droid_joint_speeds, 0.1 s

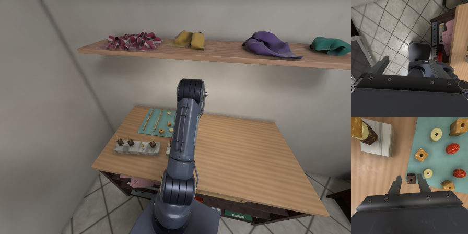R joints 67 26 -16 94 17 46 -125, 169 -619 893, 14 9 -99, 53 -85 0, 43. L joints -12 3 6 78 -20 105 13, 370 245 1285, 0 0 -100, 0 -100 0, 110. Torso joints 558. Base. Head -64 43. Camera 7 -76 1576, 32 -65 -69, -90 -44 0

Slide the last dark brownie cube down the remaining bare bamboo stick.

[0.25, 0.24, 0.05, -0.22, 0.18, 0.07, -0.11, 0.61, 0.00, 0.00, 0.00, 0.00, 0.00, 0.00, 0.00, 0.00, 0.000, 0.000, 0.000, 0.00, 0.00, 0.00]
